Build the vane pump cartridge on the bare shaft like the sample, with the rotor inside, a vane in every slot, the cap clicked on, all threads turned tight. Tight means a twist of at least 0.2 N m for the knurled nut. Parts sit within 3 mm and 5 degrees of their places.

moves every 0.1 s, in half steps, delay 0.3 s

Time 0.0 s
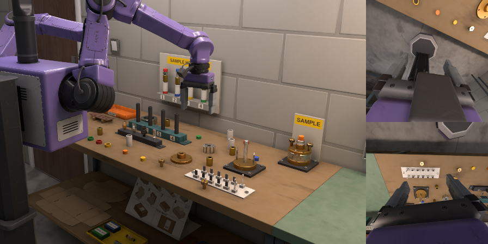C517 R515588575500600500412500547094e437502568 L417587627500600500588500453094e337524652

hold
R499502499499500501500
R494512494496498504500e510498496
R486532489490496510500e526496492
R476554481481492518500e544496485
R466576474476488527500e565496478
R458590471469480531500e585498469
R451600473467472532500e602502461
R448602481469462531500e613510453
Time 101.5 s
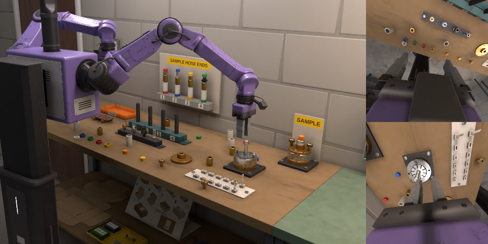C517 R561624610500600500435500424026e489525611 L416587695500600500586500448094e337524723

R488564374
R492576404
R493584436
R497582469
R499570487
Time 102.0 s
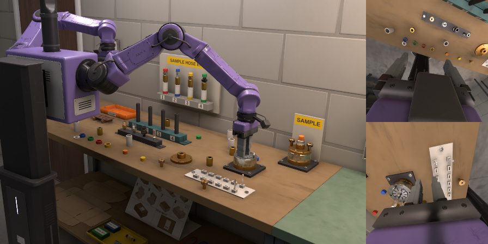C517 R559634583500600500435500424026e492529597 L416587695500600500586500448094e337524724

R499548496
hold
hold
hold
hold
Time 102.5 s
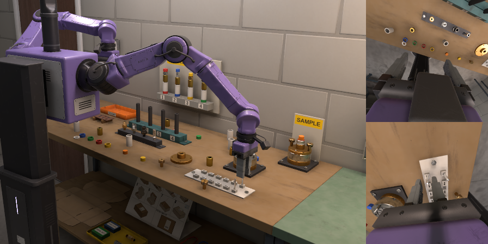C517 R558649575500600500435500424026e496539591 L416587695500600500586500448094e337524724

hold
R500500500500500500474
hold
hold
hold
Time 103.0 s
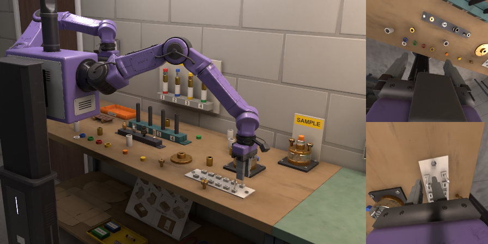C517 R558650575500600500435500424026e497539591 L416587695500600500586500448094e337524723

R500486500
R500460500
R500430511
R501406527
R501406558
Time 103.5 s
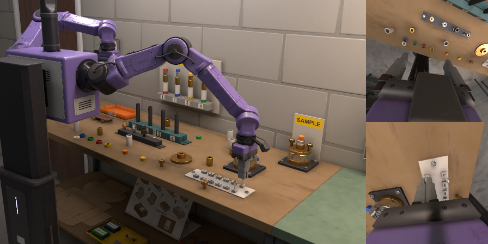C517 R558649575500600500435500424005e497539591 L416587695500600500586500448094e337524723

R504424595e478454558
R505450624e484468572
R506470643e490484578
R506482643e492492572
R505488627e494498565
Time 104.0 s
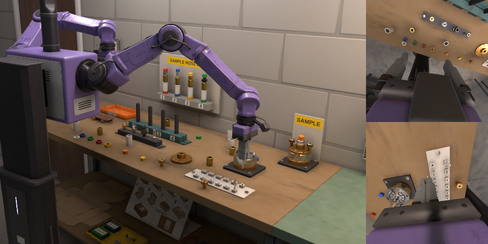C517 R558634582501600500435500424005e492529596 L416587695500600500586500448094e337524723

R504502598
R501524558
R500534528
R500528508
R501516501
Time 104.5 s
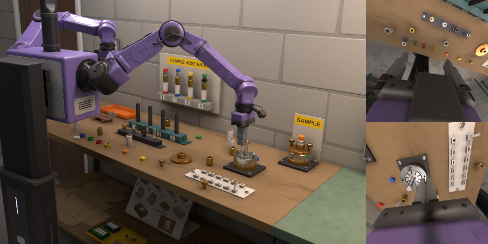C517 R560630608500600499435500424005e491527610 L416587695500600500586500448094e337524723

hold
hold
hold
hold
R500504500
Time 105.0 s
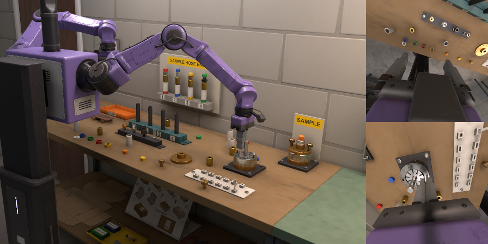C517 R560635611500600500435500424005e492530612 L416587695500600500586500448094e337524723

R500508500
R500512500
R500512500
R500510500
hold
hold
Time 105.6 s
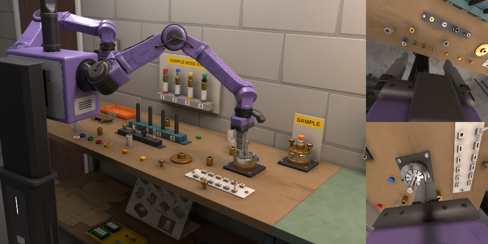C517 R560636611500600500435500424005e493531612 L416587695500600500586500448094e337524723

hold
hold
hold
R500518500
R500536500
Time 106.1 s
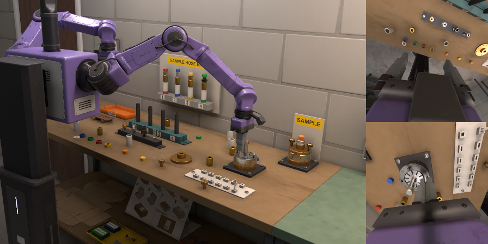C517 R560637611500600500435500424005e493531612 L416587695500600500586500448094e337524724

R500548500
R500544500
R500530500
hold
hold
hold
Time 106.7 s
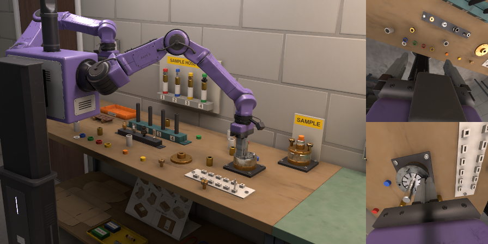C517 R560643611500600500435500424005e495535612 L416587695500600500586500448094e337524724

hold
R500500500500500500510
R500500500500500500508
hold
hold
R499486499
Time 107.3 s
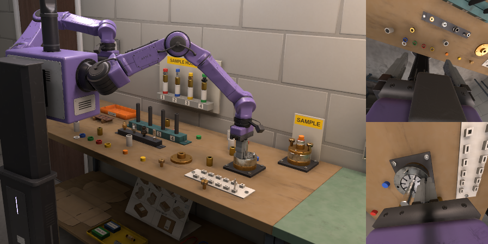C517 R560645611500600500435500424006e496536612 L416587695500600500586500448094e337524723

R499464496
R493444473
R485438436
R475448398500500500514e478454452
R471462374e481462440
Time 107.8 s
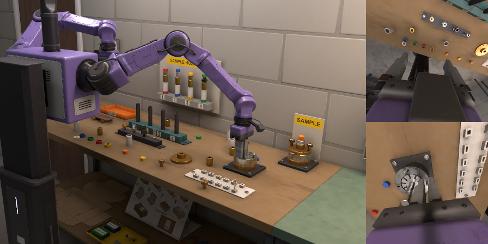C517 R560643611500600500435500424013e495535611 L416587695500600500586500448094e337524723

R470480361e485474436
R470492358
R468508357
R468520360
R471540380
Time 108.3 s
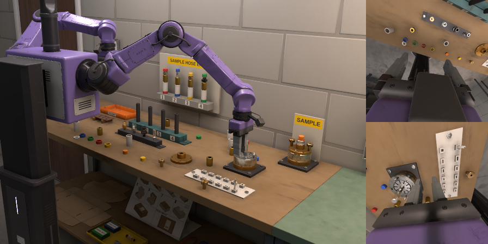C517 R556634593501600500435501424027e491527602 L416587695500600500586500448094e337524723

R479562416
R488576453
R494576480
R500560494
R499536499
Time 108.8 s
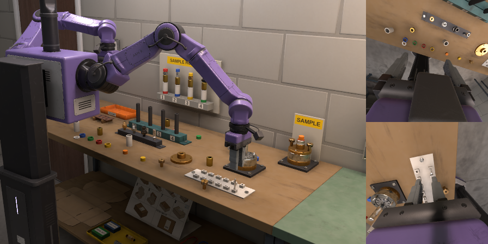C517 R550639568500600501435501424027e491528589 L416587695500600500586500448094e337524724

hold
hold
hold
hold
R501500501500500500473
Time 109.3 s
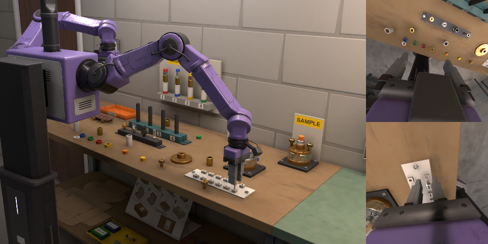C517 R550650566500600500435500424027e494535586 L416587695500600500586500448094e337524723

hold
hold
hold
R499496499
R499476499
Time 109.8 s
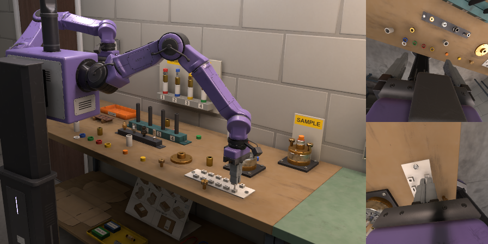C517 R550650566500600500435500424005e494535586 L416587695500600500586500448094e337524723

R500452503
R504422516e480454525
R511402534
R521398561
R531404585
R537418604
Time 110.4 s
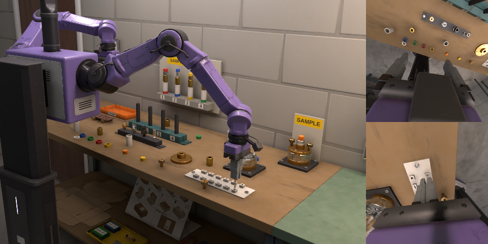C517 R550644566501600500435500424005e492531587 L416587695500600500586500448094e337524723

R542428613
R544436619
R544442625e501500561
R546450626e507510561
R546458629e511520559
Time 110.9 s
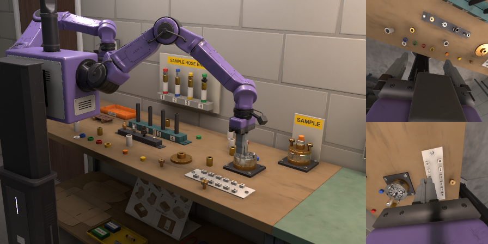C517 R556626582500600500435500424005e488523597 L416587695500600500586500448094e337524723

R547472630e517530557
R547488630e522544557
R544518622
R539550611
R528576577
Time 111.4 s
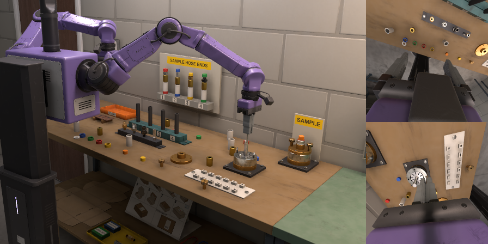C517 R565616606500600500435500424005e489525609 L416587695500600500586500448094e337524723

R517590545
R507586518
R503572506
R500546500
hold
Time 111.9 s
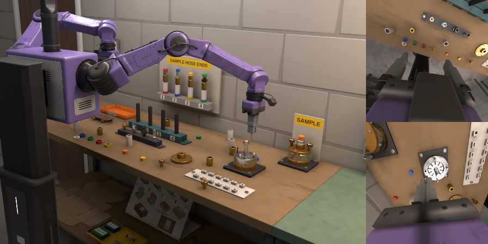C517 R572625626500600499435499424005e495538618 L416587695500600500586500448094e337524723

hold
hold
hold
R499506499
R499510499
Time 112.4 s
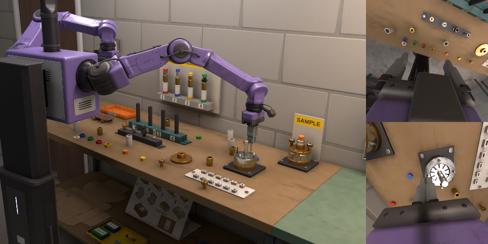C517 R573634627500600500435500424005e497543618 L416587695500600500586500448094e337524723

R500514500
R500514500
hold
hold
hold
hold
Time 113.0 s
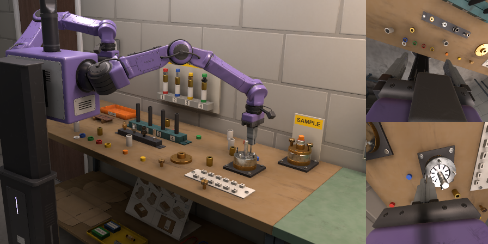C517 R573636627500600500435500424005e498545618 L416587695500600500586500448094e337524723

R500518500
R500536500
R500548500
R500544500
R499530499
hold
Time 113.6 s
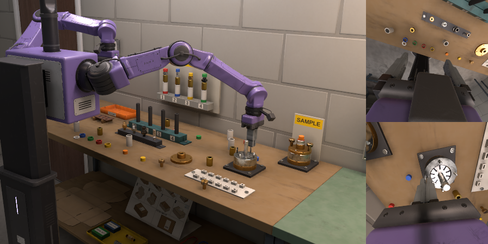C517 R573639626500600500435500424005e498546618 L416587695500600500586500448094e337524723

hold
hold
R500500500
hold
R500500500500500500510
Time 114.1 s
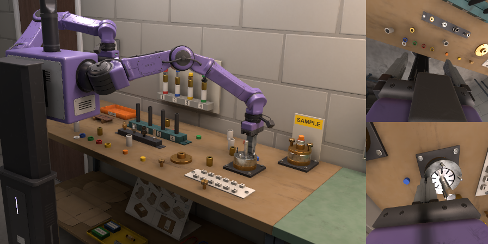C517 R573645626500600500435500424005e499550619 L416587695500600500586500448094e337524723

R500500500500500500508
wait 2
R500496500
R500474500
R500444500e489464503
R499406501e482442501
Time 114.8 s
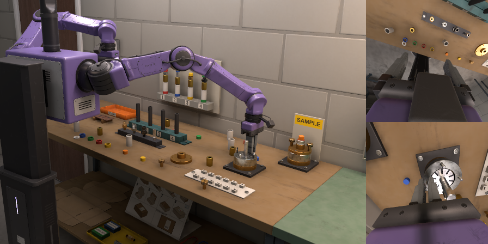C517 R573645626500600500435500424013e499550618 L416587695500600500586500448094e337524723

R497380500
R493368501
R483378503
R449428508499502501500
R409484514499506501539
